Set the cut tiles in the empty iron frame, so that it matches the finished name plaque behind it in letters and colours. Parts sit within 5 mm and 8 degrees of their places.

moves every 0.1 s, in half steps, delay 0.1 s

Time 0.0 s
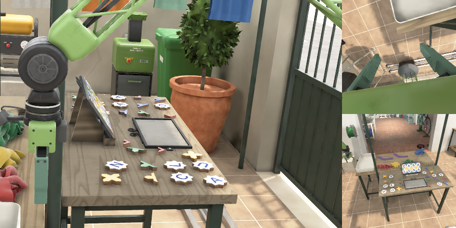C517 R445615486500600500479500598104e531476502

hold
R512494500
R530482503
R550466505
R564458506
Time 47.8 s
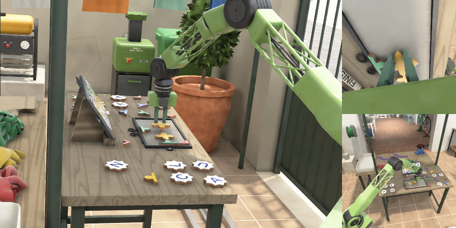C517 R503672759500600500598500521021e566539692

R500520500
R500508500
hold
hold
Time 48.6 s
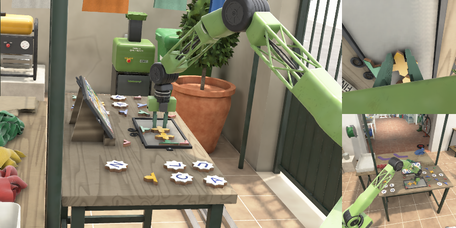C517 R503675759500600500598500522030e565540693

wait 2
R500476500
R500450500
R501434499
R500438500
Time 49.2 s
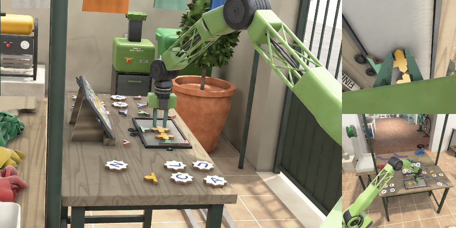C517 R503670759500600500598500522030e567537692

R500462500
R500488500
hold
hold
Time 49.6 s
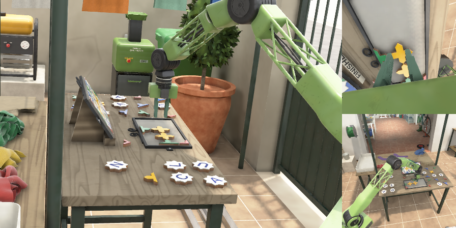C517 R503661759500600500598500522030e569533690

hold
B503497500
B509491500
B516483499
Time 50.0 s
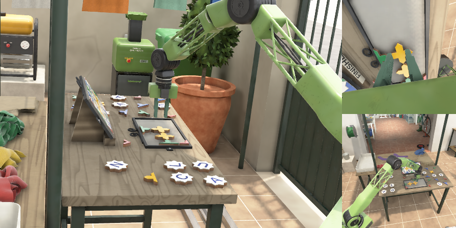C517 R503661760500600500598500522030e569533690

B522476499
B528470499
B533465499
B538461498
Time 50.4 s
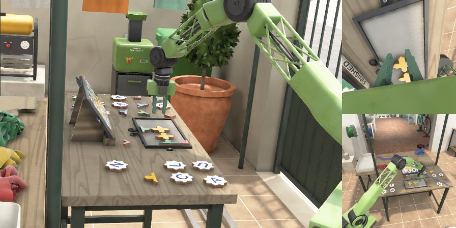C517 R500661776500600500598500521030e565533709

B541457498
B543454498
B546452498
B547451498
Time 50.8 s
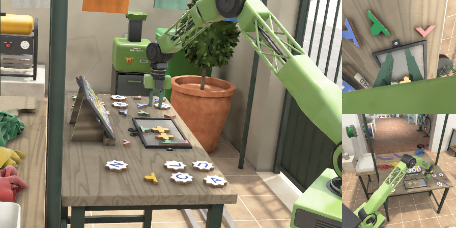C517 R496661800500600500598500521030e561533729

B547451498
B546453497
B544454498
B541457498
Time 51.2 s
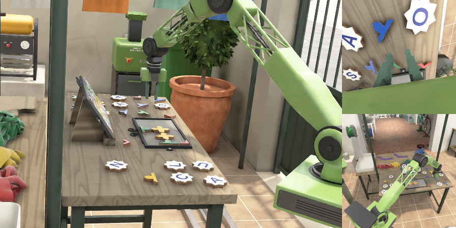C517 R491661830500600500598500520030e556533759

B539461498
B534466498
B529470499
B523476499
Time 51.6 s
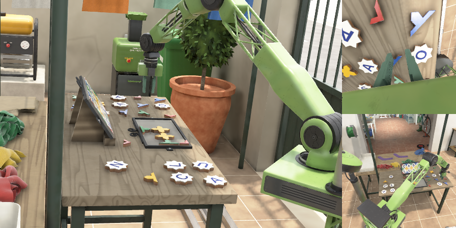C517 R487661855500600500598500520030e551533784

B517483499
B510490499
B504496500
hold
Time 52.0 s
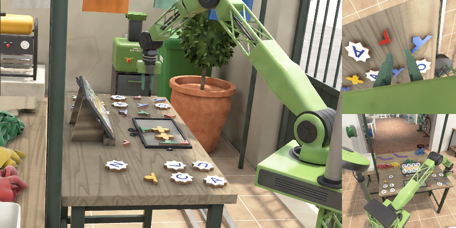C517 R485661867500600500598500519030e549533795

hold
hold
hold
hold
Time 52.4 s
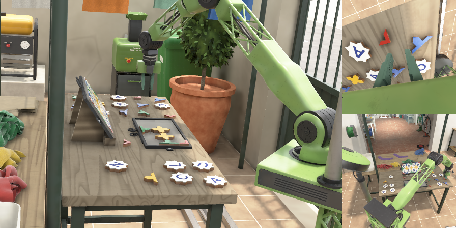C517 R485661867500600500598500519030e549533795

R491508511500500500489
R480520525500498500500
R470532535
R468534536500498500500
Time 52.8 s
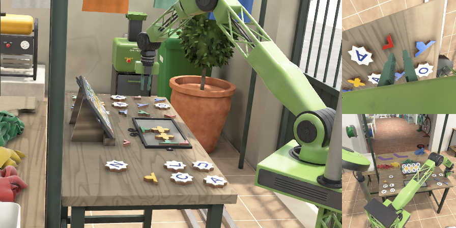C517 R481665871500600500598500520019e546539799

R474528531
R483520522500498500500
R491510511
R496504504
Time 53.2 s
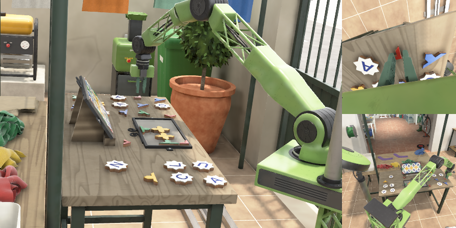C517 R477670876501600500598500521019e543547802

R499500501501500501500
hold
hold
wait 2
R500514500
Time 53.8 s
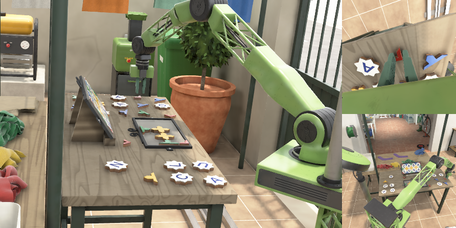C517 R477670877500600500598500521019e543547802

R499528499500502500500
R497532500
R500522500500502500481
R501512501
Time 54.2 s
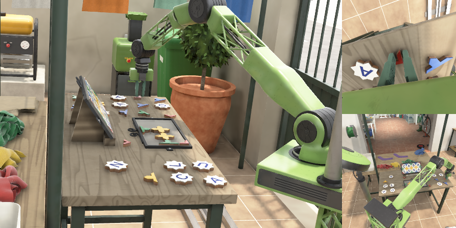C517 R476674877500600500598500521019e542549803

R500506500
hold
hold
hold
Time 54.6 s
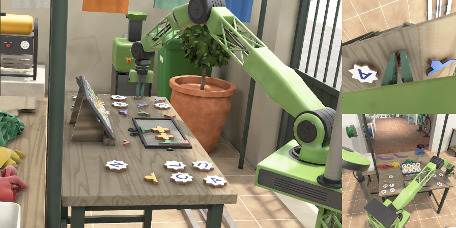C517 R477676877500600500598500520009e542550804

hold
R500484500
R500468497500498500500
R507462482500490500500
R515472463500480500500
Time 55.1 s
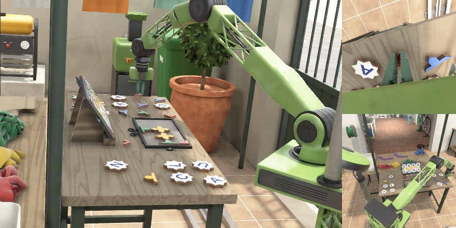C517 R477671875500600500597500523009e543546802

R524478441500468500500
R531484423499460499500
R537492409499452499500
R539498402499446499500
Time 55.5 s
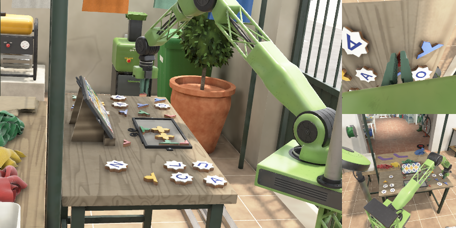C517 R483667862500600501589500546009e545536795

R541498399499446499500
R541498399499446499500
R540498400500444500500
R539500399500444500500
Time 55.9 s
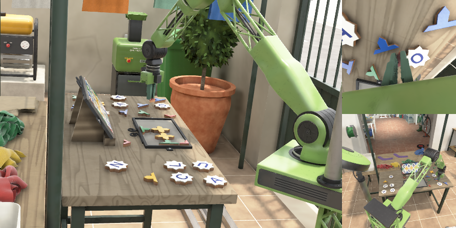C517 R493667837500600501557500582009e550519781

R541500399499446499500
R540500400499446499500
R540500400499446499500
R540498400499446499500
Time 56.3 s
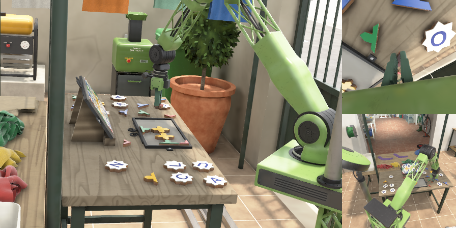C517 R500667817500600501524499597009e552512773

R536500407499450499500
R533500421499454499500
R524502441499464499500
R516500459499476501500
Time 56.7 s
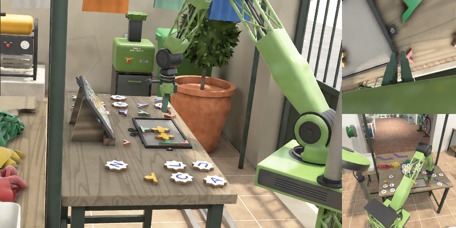C517 R508667798500600501487499599009e553505763

R507500479499488501500
R504500490499496499500
hold
hold
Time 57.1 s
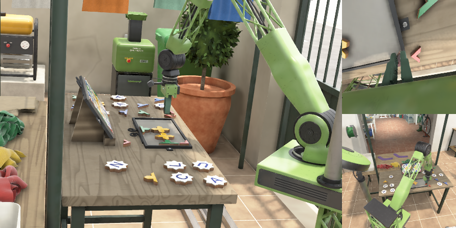C517 R510667794500600500479500598009e554503760

hold
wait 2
R497512500
R497526500
R497530500500502500500
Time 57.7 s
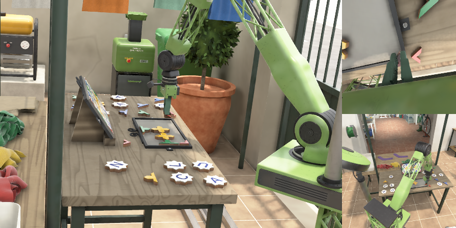C517 R510669794500600500479500598009e553503760

R500526500
R500518500
R500512500
hold
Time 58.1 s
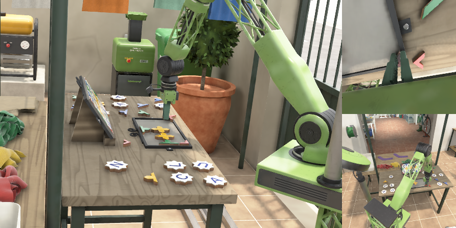C517 R509674794500600500480500598009e550507763

hold
R500502500500500500510
R500500500500500500507
hold
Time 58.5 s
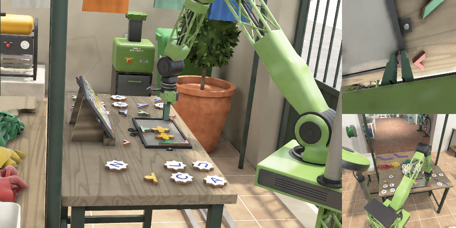C517 R509674794500600500480500598015e550507763

hold
R500502500
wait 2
R500484500
R499468504
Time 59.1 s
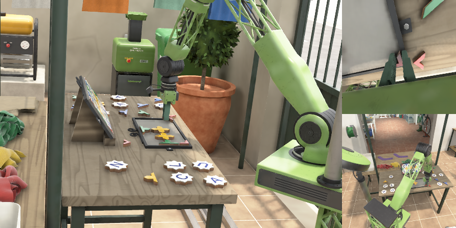C517 R509674794500600500480500598016e550507763

R497466520500506500500
R494474542500514500500
R490482565500522500500
R489490583500530500515
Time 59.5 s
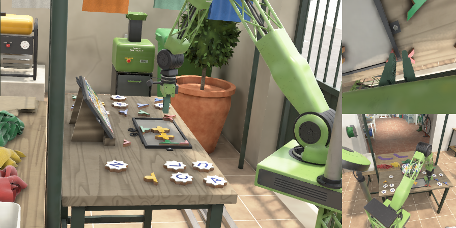C517 R508667800500600500487500599017e553504763

R486498597500536500500
R485500606500538500500
R484500607501538501500
R483500609501538501500
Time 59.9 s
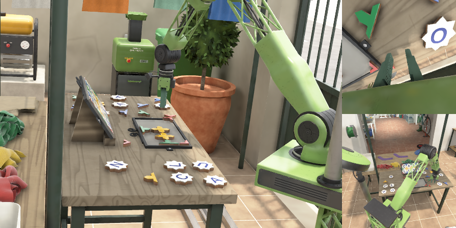C517 R505667822500600499514501599032e555510773

R483500609501540499500
R484502610501540499500
R484502607501538501500
R485502606501538501500
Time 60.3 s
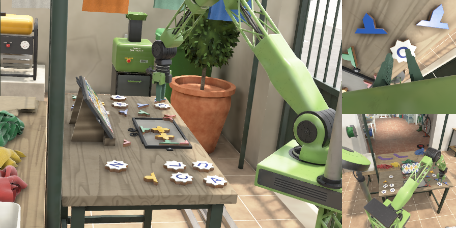C517 R501667849500600500546500589032e555521789

R486506597501536501500
R487510585500532500500
R490510565501526499500
R492510544503518500500
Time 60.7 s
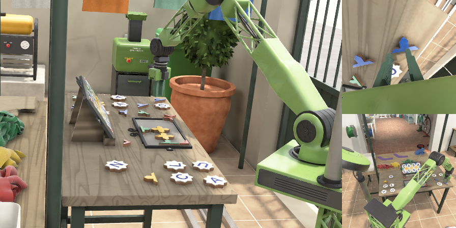C517 R499668868501600499567500575032e555531799

R495506521
R500502508501502501500
hold
hold
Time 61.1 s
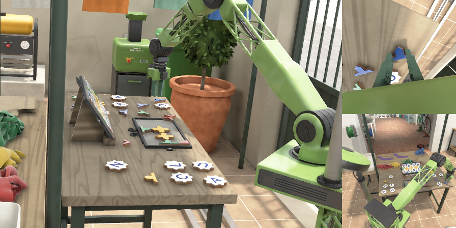C517 R498669871500600500569500572032e554533800

hold
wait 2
R499518501
R499534501
R500538500
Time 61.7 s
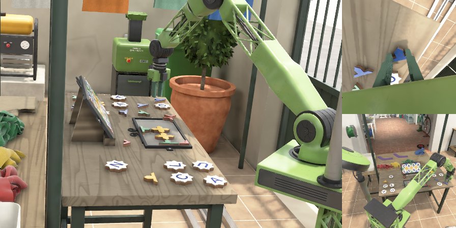C517 R498672871500600500569500572032e554534801

R501526499500500500478
R500514500
R500506500
hold
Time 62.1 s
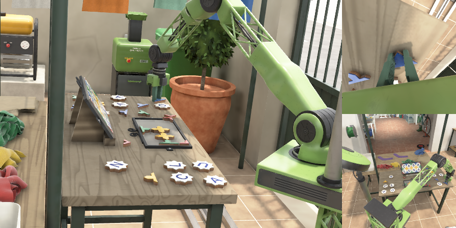C517 R498676871500600500569500572021e553537803

hold
R500484500
R500466497500502500500
R499456487500512500500
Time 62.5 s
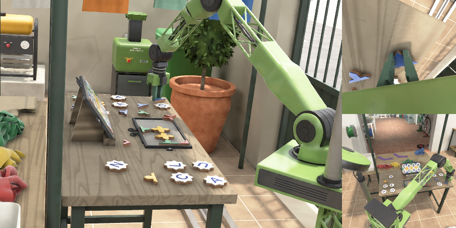C517 R498674871500600500570500572021e553537802

R496458473500524500500
R492462446499538499500
R490466421499550499500
R489480402500558500500
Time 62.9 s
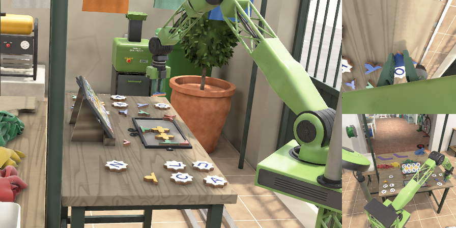C517 R497665862500600500584500554021e554529796

R489492394500564500500
R488498389500566500500
R488500389497566500500
R489498388497566500500
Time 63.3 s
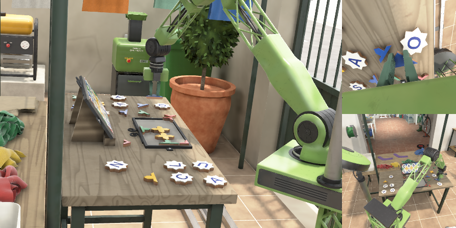C517 R494664838500600501600500509021e552519783

R488500389500566500500
R486498391500566500500
R488498389497566500500
R488500389497566500500
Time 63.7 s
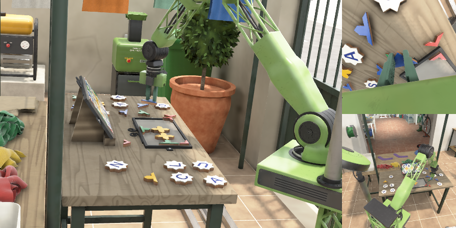C517 R492663814500600501591500459021e549512769

R488500389500566500500
R488500392500564500500
R488498395500564500500
R489500402499560499500
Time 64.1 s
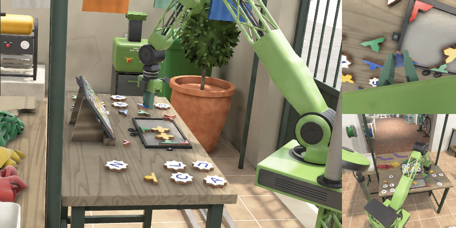C517 R489663790500600501560500420021e545506755

R490500412497556500500
R493502432499544501500
R494502453500530500500
R498500474500518500500
